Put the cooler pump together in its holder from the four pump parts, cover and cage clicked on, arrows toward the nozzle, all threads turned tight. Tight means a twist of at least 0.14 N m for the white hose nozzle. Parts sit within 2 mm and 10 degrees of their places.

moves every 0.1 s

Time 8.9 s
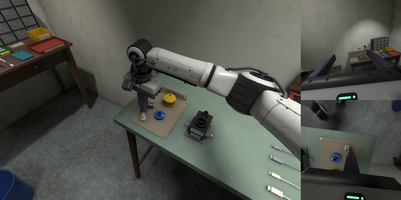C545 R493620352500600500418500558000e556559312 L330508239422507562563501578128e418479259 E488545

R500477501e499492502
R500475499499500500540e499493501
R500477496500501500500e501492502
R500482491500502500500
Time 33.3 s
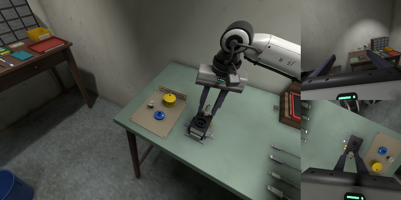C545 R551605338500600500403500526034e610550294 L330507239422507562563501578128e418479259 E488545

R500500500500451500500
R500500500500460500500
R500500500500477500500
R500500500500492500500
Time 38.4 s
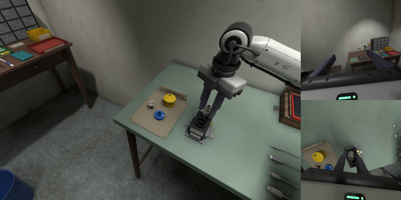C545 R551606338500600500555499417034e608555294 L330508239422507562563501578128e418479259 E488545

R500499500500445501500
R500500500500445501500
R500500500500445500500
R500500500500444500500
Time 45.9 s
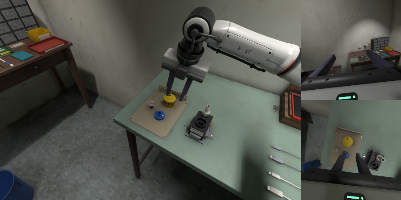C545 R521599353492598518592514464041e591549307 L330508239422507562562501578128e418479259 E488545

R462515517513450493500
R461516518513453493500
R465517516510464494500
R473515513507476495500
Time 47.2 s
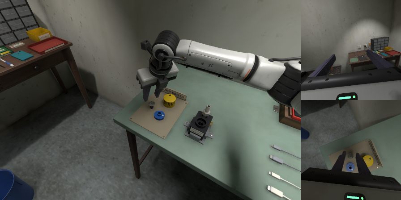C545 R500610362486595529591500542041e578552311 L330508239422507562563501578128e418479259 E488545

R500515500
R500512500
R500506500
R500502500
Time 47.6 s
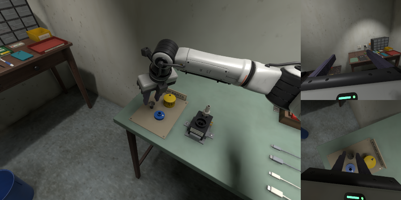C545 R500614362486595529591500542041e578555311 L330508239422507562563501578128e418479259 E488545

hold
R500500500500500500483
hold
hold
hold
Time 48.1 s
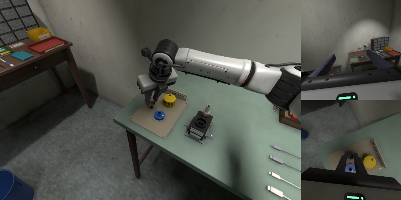C545 R500615362486595529591500542027e578555311 L330508239422507562563501578128e418479259 E488545

hold
hold
R506488495500502500496e507491500
R515475489500505500500
R530469480499511500500
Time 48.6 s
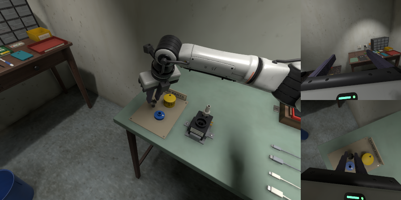C546 R503609360487595530592500539027e581552310 L330508239422507562563501578128e418479259 E488545

R543471470498517500500
R551474465498521499500
R554478463499523499500
R555482462499523499500
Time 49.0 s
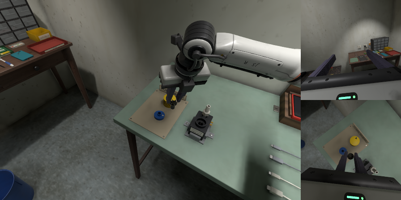C545 R523598345496595532599501510027e597547303 L330508239422507562563501578128e418479259 E488545

R554488462499521499500
R546497468500516499500
R534505476500510499500
R519507487499505499500
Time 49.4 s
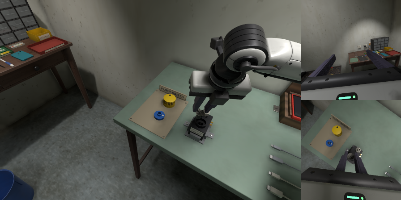C545 R543596332504594533599501487027e612546292 L330508239422507562563501578128e418479259 E488545

R507505496499502500500
hold
hold
hold
R500503500
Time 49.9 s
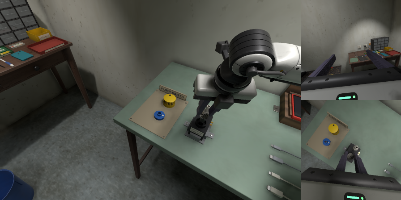C545 R544597330504595532599500485027e613546291 L330508239422507562563501578128e418479259 E488545

R500506500
R500509500
R500511500
R500512500
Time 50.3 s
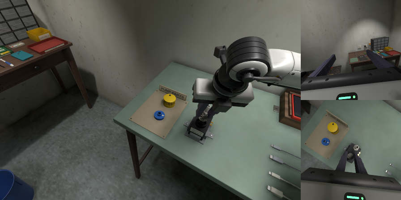C545 R544601330504595532599500485027e613547291 L330508239422507562563501578128e418479259 E488545

R500512500
R500511500
R500510500
R500506500
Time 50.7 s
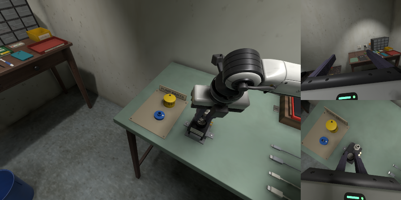C545 R544605330504595532599500485027e614549290 L330508239422507562563501578128e418479259 E488545

hold
hold
hold
R500500500500500500510
R500500500500500500509
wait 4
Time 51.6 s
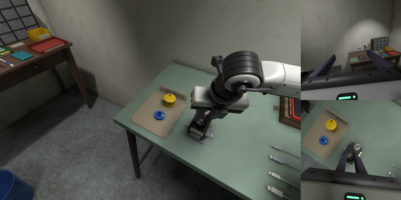C545 R544606330504595532599500485027e614549290 L330508239422507562563501578128e418479259 E488545

hold
hold
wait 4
R489496506500501500500
R476492512499503500500e476497523
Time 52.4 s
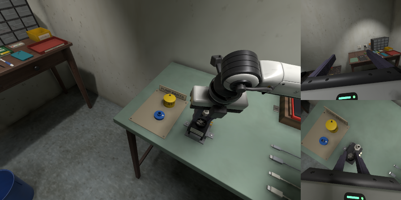C545 R543605331504595532599501484036e612550292 L330507239422507562563501578128e418479259 E488545

R462494520499506500500
R451499526500509500497
R445506528500510500500
R446511528501509500500
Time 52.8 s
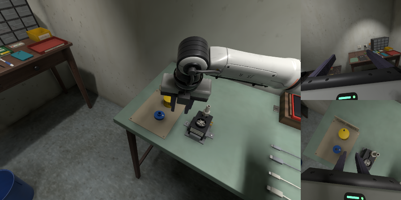C545 R523605342509595529596500473036e590551307 L330508239422507562562501578128e418479259 E488545

R457516522501507500500
R470518516501505500500
R485514509
R495508503
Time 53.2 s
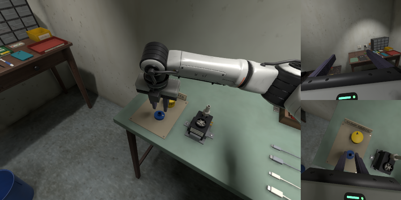C545 R510611349512595528594499465033e574554312 L330508239422507562562501578128e418479259 E488545

hold
hold
hold
R500508500
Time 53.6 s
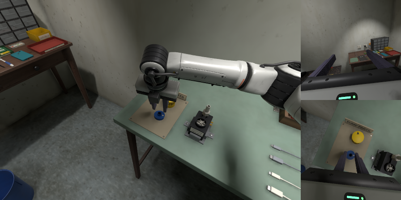C545 R509612349511595529594500465033e574554312 L330508239422507562563501578128e418479259 E488545

R500516500
R500517500
R500513500
R500508500
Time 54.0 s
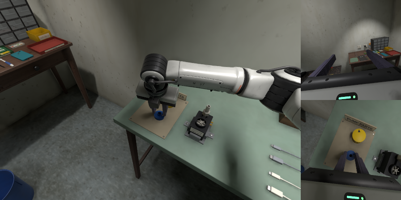C545 R509618349511595529594500465033e575557311 L330508239422507562563501578128e418479259 E488545

hold
hold
R500500500500500501467
hold
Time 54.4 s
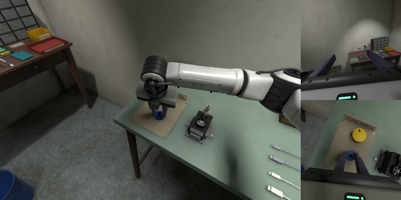C545 R509619349511595529594500465033e575557311 L330508239422507562563501578128e418479259 E488545

hold
hold
hold
hold
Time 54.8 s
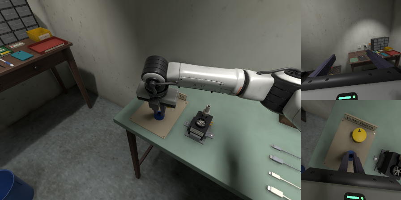C545 R509619349510595529594500465016e575558311 L330508239422507562563501578128e418479259 E488545

hold
hold
R504489498499495499500
R510477494498488499500
R522470488496475500500
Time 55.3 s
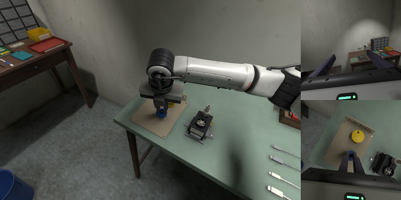C546 R511614348509595529596499473016e578555310 L330508239422507562563501578128e418479259 E488545

R533470481495463500500
R538473478496454501500
R540478476497450501500
R542482476499450502500
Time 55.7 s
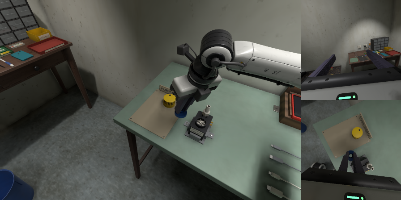C545 R527603339491597524593500537016e604548299 L330508239422507562563501578128e418479259 E488545

R542486475502454503500
R536496478503466503500
R527504484502478501500
R514506492501488500500
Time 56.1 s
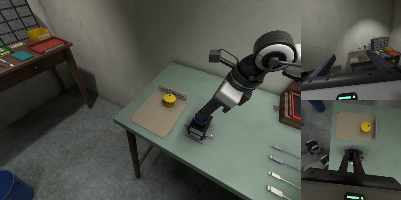C545 R543601329475595518561500580016e622545279 L330508239422507562563501578128e418479259 E488545

R505505498500495500500
hold
R500501500
hold
hold
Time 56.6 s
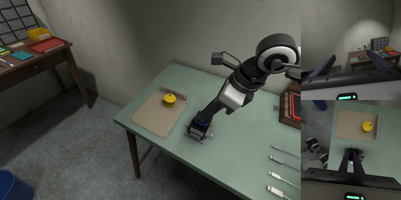C545 R543602329475595518559500581016e624545278 L330508239422507562563501578128e418479259 E488545

R500503500
R500506500500500499500
R500508500
R500508500
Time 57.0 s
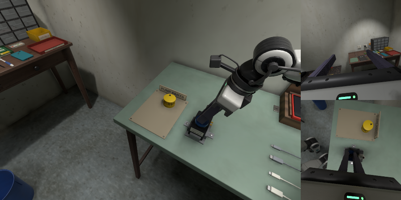C545 R543604329476595518559500581016e623546278 L330508239422507562563501578128e418479259 E488545

R500505500
R500502500
hold
hold
R500507500
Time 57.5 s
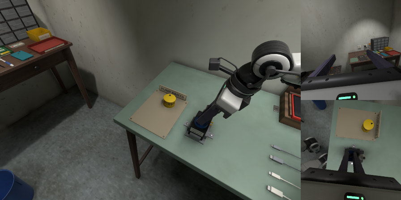C545 R543605329476595518559500581016e623546278 L330508239422507562563501578128e418479259 E488545

R500512500
R500517500
R500519500
R500520499
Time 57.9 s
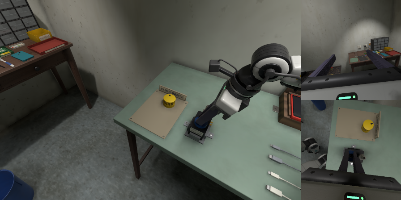C545 R543606330475595519559499581016e624547278 L330508239422507562563500578128e418479260 E488545

hold
R500514499
R500508499
R500504499
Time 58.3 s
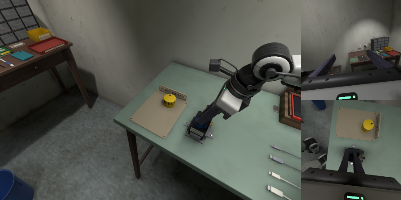C545 R543606329475595519559499581016e624547278 L330508239422507562563500578128e418479259 E488545

R500499500
R500497500
R500495500
R500495500
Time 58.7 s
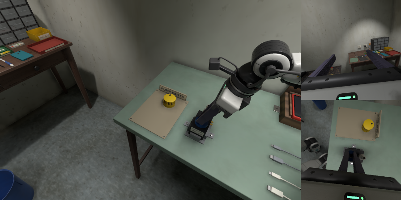C546 R543605329476595517559500581016e623546278 L330507239422507562562501578128e418479259 E488545

hold
hold
hold
R500501500
R500503499
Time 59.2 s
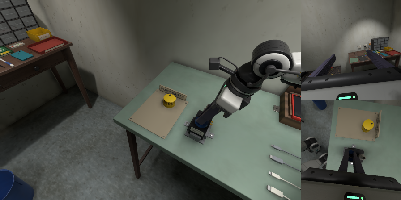C545 R543605329476595517559500581016e623546278 L330507239422507562563501578128e418479259 E488545

R500503499
R500501500500500500513
R500501500e501495500
Re499496501
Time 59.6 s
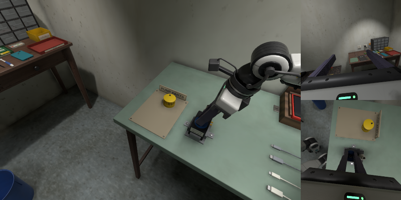C545 R543605329476595518559499581029e623546278 L330507239422507562562501578128e418479259 E488545

hold
hold
hold
hold
R493495511500503500500
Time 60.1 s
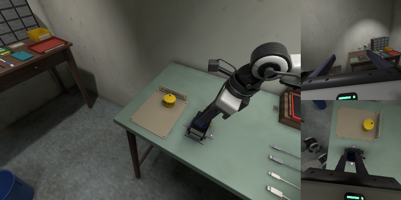C545 R543606329476595518559500581029e623546278 L330508239422507562563501578128e418479259 E488545

R485490524500507500517
R476490540500514500500
R468493552500521500538
R464499557501525500500
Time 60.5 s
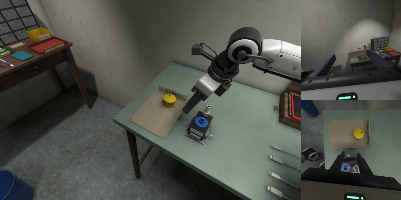C545 R535603342479595521570500571049e611548293 L330508239422507562563501578128e418479259 E488545

R465505556502525501500e451503537
R472511547503520501500
R480515534503513501500
R490513518502507500500
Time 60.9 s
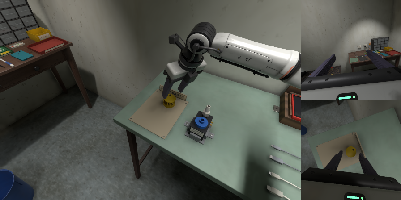C545 R522606365486595528590500544067e594550305 L330508239422507562562501578128e418479259 E488545

R497507507
hold
hold
hold
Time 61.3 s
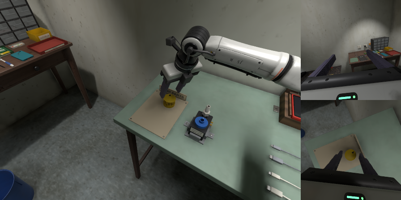C545 R521608367487595529591500541067e592551306 L330508239422507562563501578128e418479259 E488545

hold
R500511500
R500522500
R500525500
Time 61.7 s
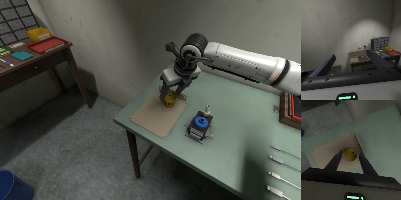C545 R521614367487595529591499542067e592553306 L330508239422507562563501578128e418479259 E488545

R500520500500500501500
R500512499
R501504500500500500500
hold
R500500500500500500476
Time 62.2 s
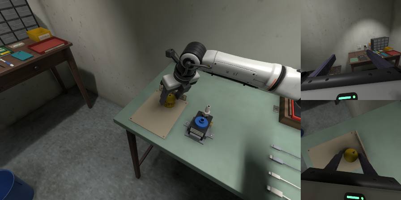C545 R521618367486595529591500542067e592555305 L330508239422507562563501578128e418479259 E488545

hold
hold
hold
hold
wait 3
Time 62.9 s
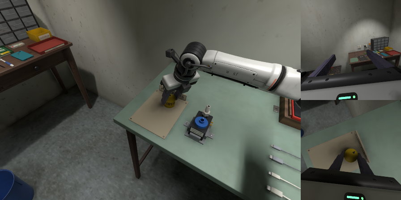C545 R521618367486595529591500542051e592555305 L330508239422507562563501578128e418479259 E488545

R501486499500501500490
R503471495500504500500
R510459484499508500500
R518455471499512499500
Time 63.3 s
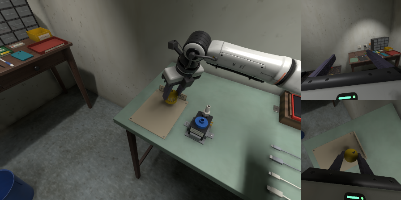C545 R523608364488595530593501536051e595551304 L330508239422507562563501578128e418479259 E488545

R526461460499515499500
R531472451499516500500
R534484447499516500500
R534493447499515500500e531492475
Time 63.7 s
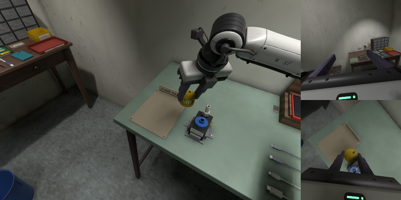C545 R535594344495594532599501514051e607546296 L330508239422507562563501578128e418479259 E488545

R529504455499512499500e526495477
R521512467499508499500
R511512482
R504507494499501500500
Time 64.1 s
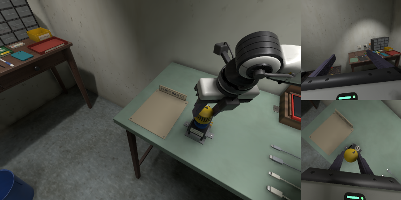C545 R544597330499595533600500501051e616545288 L330508239422507562563501578128e418479259 E488545

hold
hold
hold
R499504500
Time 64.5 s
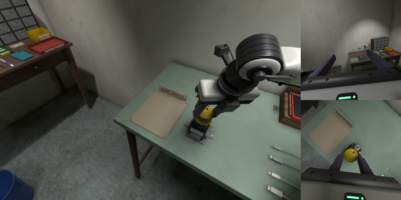C545 R544598329500595532600500501051e616546288 L330508239422507562563501578128e418479259 E488545

R499508500
R500512500501500500500
R500514499
R500514499
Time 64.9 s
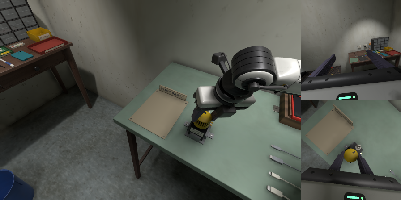C545 R544604329500594533600500501051e616547287 L330508239422507562563501578128e418479259 E488545

R500513500
R501513500
R501515500
R501520500
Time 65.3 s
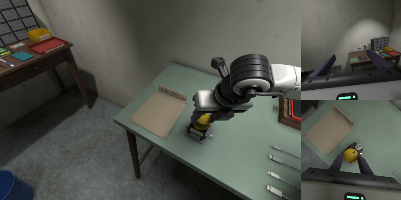C545 R544606330499594534600500501051e617549287 L330508239422507562563500578128e418479259 E488545

R500523500
R500525499
hold
R500518499
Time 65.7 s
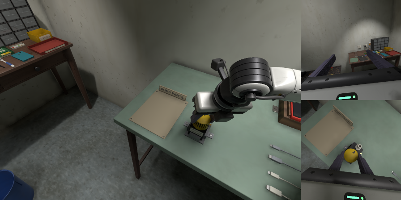C545 R544606330500593537600500501051e617549288 L330508239422507562563500578128e418479260 E488545

R500511499
R500505499
R500500499
R500497500
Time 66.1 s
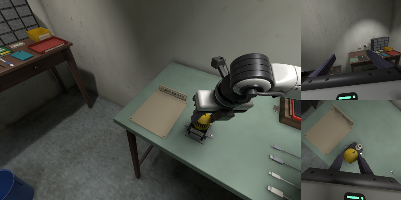C546 R544605329500594534600500501051e616549287 L330508239422507562563501578128e418479259 E488545

R500495500
hold
hold
hold
hold
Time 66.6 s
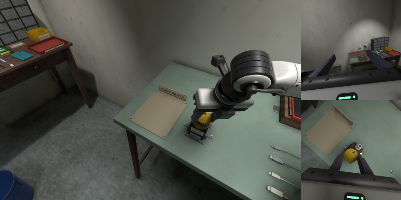C546 R544605329500594533600500501051e616548287 L330508239422507562563501578128e418479259 E488545

R499501499
R499503499
R500503499
R500502499499500500513
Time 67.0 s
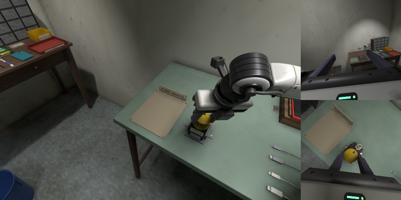C545 R544605329500594533600500501051e616549287 L330508239422507562563501578128e418479259 E488545

hold
hold
hold
hold
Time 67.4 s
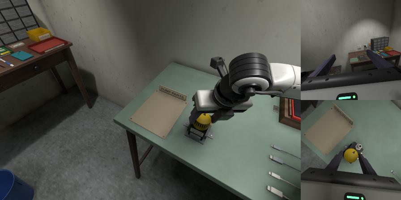C545 R544606329500594533600500501064e616549287 L330508239422507562563501578128e418479259 E488545

hold
hold
hold
R500486500
R501471499500500501507
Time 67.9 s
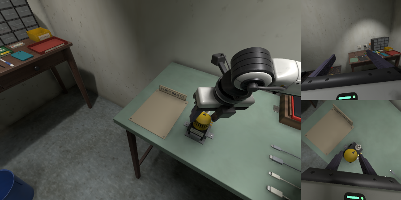C545 R544602329500595532600500501064e616548287 L330508239422507562563501578128e418479259 E488545

R503455496499499501500e502481500
R509447492497499501521e505477497
R518450485497500502500
R525462477497500502500
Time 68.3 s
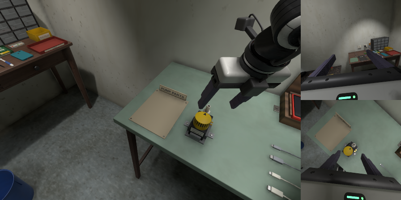C546 R549580324497595530600503502085e619539284 L330508239422507562563501578128e418479259 E488545

R528481474
R527498476498500500500
R517504485498500500500
R507503494
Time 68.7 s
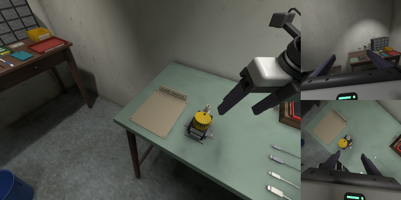C545 R558578316496596528600504502085e627538271 L330507239422507562563501578128e418479259 E488545

hold
R501501500
hold
hold
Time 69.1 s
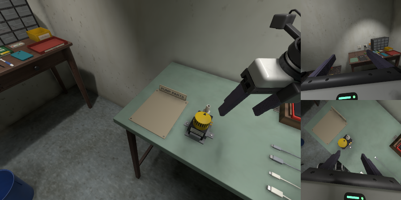C545 R559579315496596527600504502085e628538271 L330507239422507562563501578128e418479259 E488545

hold
hold
hold
hold
